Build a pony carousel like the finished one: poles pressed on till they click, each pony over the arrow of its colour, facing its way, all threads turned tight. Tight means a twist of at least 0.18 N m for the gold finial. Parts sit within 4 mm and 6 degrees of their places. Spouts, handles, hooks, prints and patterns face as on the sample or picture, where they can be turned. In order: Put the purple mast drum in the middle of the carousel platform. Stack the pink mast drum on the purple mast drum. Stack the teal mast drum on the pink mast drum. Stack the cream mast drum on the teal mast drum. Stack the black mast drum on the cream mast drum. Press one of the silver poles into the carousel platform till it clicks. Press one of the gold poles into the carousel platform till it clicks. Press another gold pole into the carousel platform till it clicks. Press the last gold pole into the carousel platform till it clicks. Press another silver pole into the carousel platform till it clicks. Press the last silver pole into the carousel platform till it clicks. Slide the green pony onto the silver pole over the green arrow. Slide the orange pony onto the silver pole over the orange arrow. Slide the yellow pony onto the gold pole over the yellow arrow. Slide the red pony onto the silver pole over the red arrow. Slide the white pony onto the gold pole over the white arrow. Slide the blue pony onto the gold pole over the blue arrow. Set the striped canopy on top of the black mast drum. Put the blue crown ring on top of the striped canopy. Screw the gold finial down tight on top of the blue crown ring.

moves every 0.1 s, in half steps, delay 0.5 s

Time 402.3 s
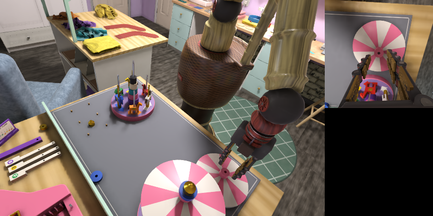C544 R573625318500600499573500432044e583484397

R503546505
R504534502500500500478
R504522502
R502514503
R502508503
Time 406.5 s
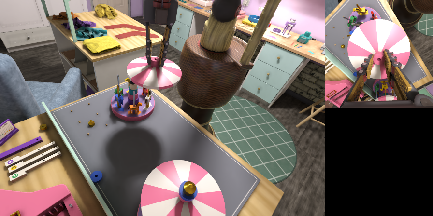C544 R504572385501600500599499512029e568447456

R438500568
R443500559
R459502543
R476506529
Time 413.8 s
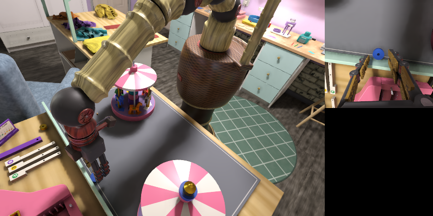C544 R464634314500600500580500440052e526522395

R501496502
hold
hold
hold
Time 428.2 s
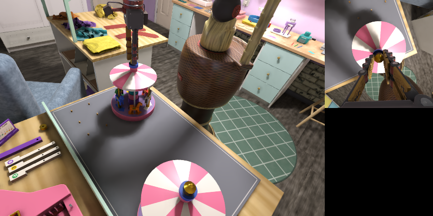C544 R483585406500600500471500596024e557452458

R504500502500568500500
R504498502500590500500
R504498502500596500500
R504498502500576500500
R504498502500550500500
R504498502500538500500
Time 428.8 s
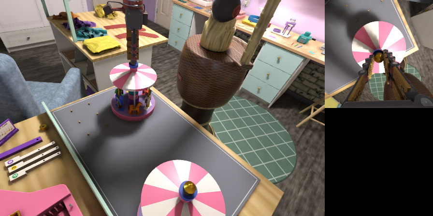C544 R483585406500600500487500599024e557452458

R503498501500536500500
R503498501500534500500
R503498501500538500500
R504498502500564500500
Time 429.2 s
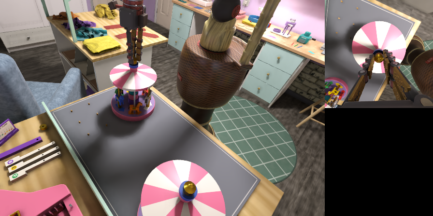C544 R483585406500600500545500589024e557452458

R504498502500590500500
R503498501500604500500
R503498501500606500500
R503498501500606500500
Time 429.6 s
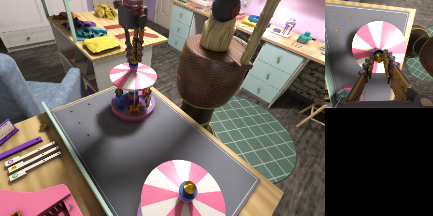C544 R483585406500600500567500574024e557452458

R503498501500606500500
R501498502500606500500
R501498502500606500500
R501498502500606500500
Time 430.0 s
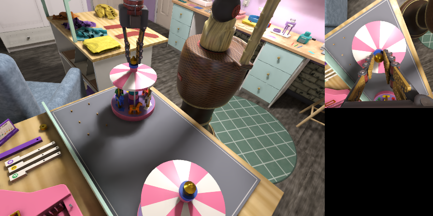C544 R483585406500600499599500516024e557452458

R503498501500602500500
R503498501500578500500
R502498503500550500500
R502498503500538500500
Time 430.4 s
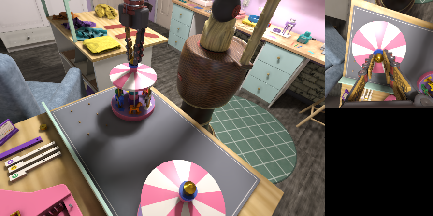C544 R483585406500600500586500450024e557452458

R501498502500536500500
R501498502500534500500
R501498502500538500500
R501498502500564500500
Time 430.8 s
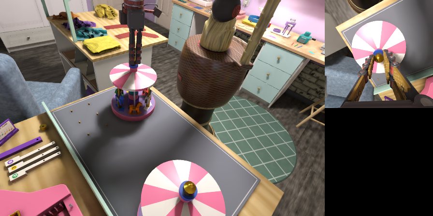C544 R483585406500600500529500404024e557452458

R501498502500592500500
R502498503500604500500
R504500502500606500500
R504498502500606500500
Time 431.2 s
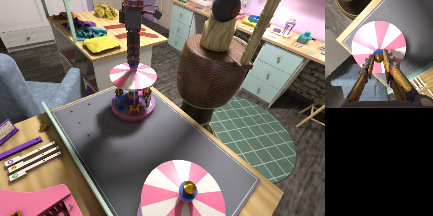C544 R483585406500600500502500400024e557452458

R501498502500600500500
R501498502499576498500
R501498502499552498500
R502498503500538500500
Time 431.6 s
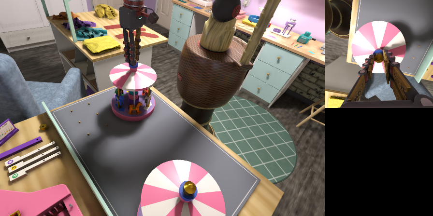C544 R483585406500600500440500420024e557452458

R502498503500534500500
R502498503500534500500
R502498503500540500500
R502498503500564500500
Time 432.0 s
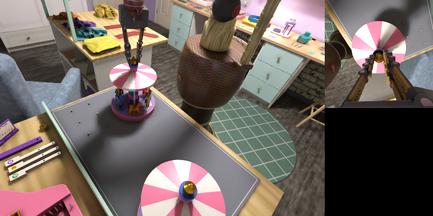C544 R483585406500600500404500472024e557452458

R502498503500588500500
R502498503500590500500
R502498503500576500500
R502498503500546500500
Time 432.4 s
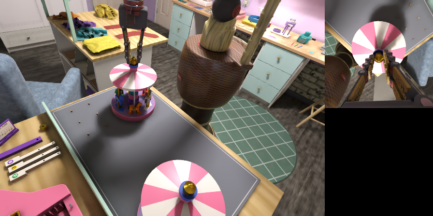C544 R483585406500600500400500499024e557452458

hold
hold
hold
R502498503500500500511
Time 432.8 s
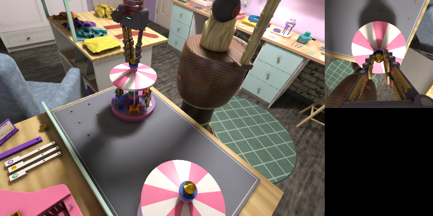C544 R483585406500600500413500550024e557452458

hold
hold
hold
hold
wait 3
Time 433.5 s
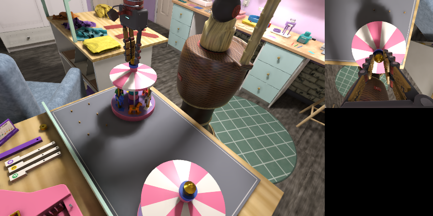C544 R483585406500600500425500566024e557452458

R504500502500480500500
R504502502500448500500
R502502503500420500500
R502502503500402500500
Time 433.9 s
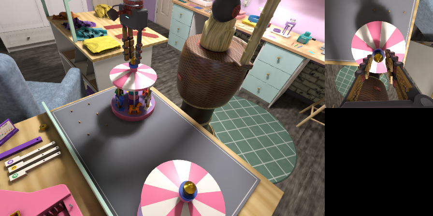C544 R483585406500600500425500566035e557452458

R502500503499394498500
R504500502499392498500
R501500502498392501500
R502500503498390501500
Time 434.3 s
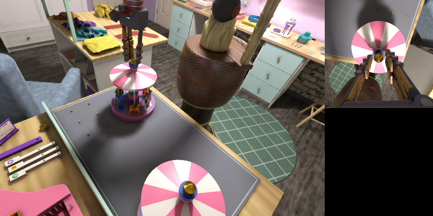C544 R483585406500600500414500552035e557452458

R504500502500390500500
R504498502500390500500
R501498502500390500500
R502500503500392500500
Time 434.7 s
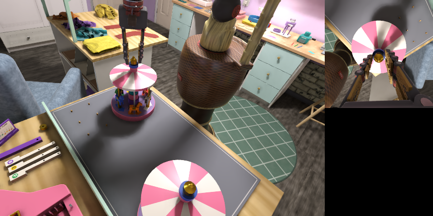C544 R483585406500600500402500478035e557452457

R502500503500392500500
R502500503500390500500
R501498502500390500500
R504500502500390500500
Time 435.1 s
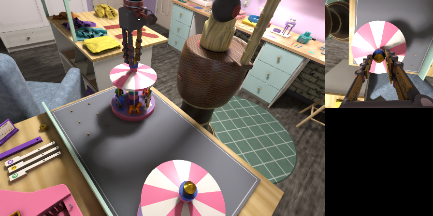C544 R483585406500600500449500414035e557452458

R504500502500390500500
R502500503500392500500
R501498502500392500500
R501498502499390498500
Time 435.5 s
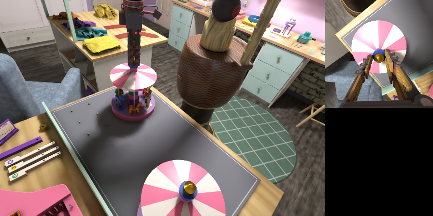C544 R483585406500600500528500404035e557452458

R504500502499390498500
R504500502498390501500
R504500502498390501500
R502498503500392500500
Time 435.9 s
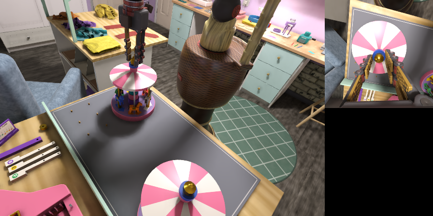C544 R483586406500600500589500454035e557452457

R502498503500392500500
R501500502498390501500
R504500502498390501500
R504498502500390500500
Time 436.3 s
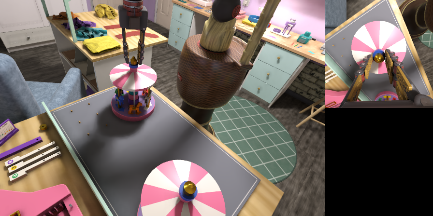C544 R483586406500600500594500534035e557452457

R501498502500406500480
R501500502500436500500
R502500503500464500500
hold
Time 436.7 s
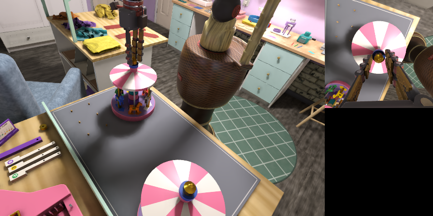C544 R483585406500600500540500592035e557452458

hold
R504500502500500500500
hold
hold
